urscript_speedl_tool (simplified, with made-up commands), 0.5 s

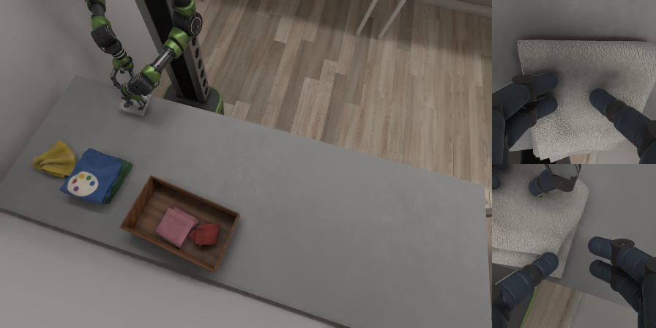R -620 968 775, -32 84 -43, -88 -44 -19, 26, tips 0 -22 145, 12 21 146, -12 21 147. L -567 1020 696, -25 96 7, -94 -26 23, 27, tips 0 23 145, 12 -22 147, -12 -22 147. Base. Camera 1835, 1 94 34, 100 -1 0

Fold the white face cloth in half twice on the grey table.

right: speedl(in_tool([0.002, 0.003, 0.006, 0.25, -0.23, 0.52]), a=5)
right: rq_move(202)
right: set_thumb([0.000, 0.000, 0.000])
right: set_index([0.000, 0.000, 0.000])
right: set_middle([0.000, 0.000, 0.000])
left: speedl(in_tool([-0.002, -0.002, -0.005, -0.17, -0.01, 0.00]), a=5)
left: rq_move(199)
left: set_thumb([0.000, 0.000, 0.000])
left: set_index([0.000, 0.000, 0.000])
left: set_middle([0.000, 0.000, 0.000])
set_base([0.000, 0.000, 0.000])
